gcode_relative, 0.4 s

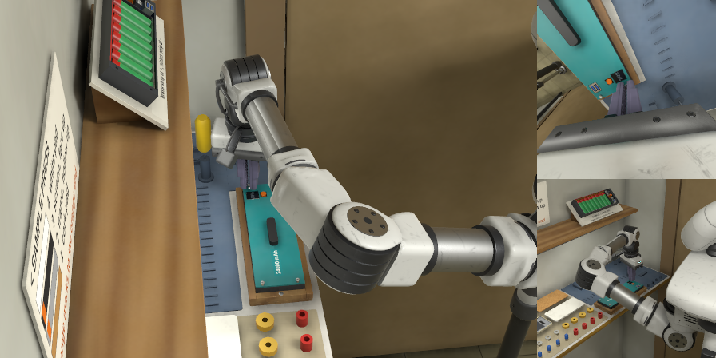R 598 -365 46, -3 -6 -100, 90 -44 0, 5. Camera 899 635 1021, -23 -69 -68, -95 32 0

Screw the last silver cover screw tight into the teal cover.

G91 G1 X-0.3 Y-0.6 Z0.4 A2.8 B-1.5 C-45.2 S6.2
